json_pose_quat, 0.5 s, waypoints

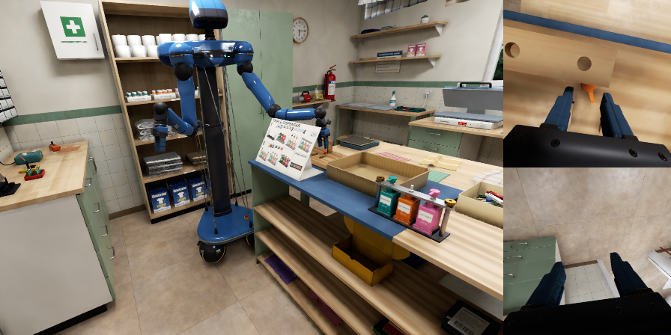R 326 -471 181, 22 -23 -95, 96 20 18, 69. L 556 522 68, -1 21 -98, 100 3 0, 43. Base. Camera 1720 -637 555, -83 43 -36, 48 87 -5
{"right": {"position": [0.326, -0.471, 0.181], "rotation": [0.162, 0.633, 0.757, -0.018], "gripper": 0.069}, "left": {"position": [0.556, 0.522, 0.068], "rotation": [0.076, -0.692, -0.714, -0.072], "gripper": 0.043}, "base": [0.000, 0.000, 0.000]}

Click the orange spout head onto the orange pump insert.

{"left": {"position": [0.558, 0.532, 0.024], "rotation": [0.076, -0.692, -0.715, -0.072]}}
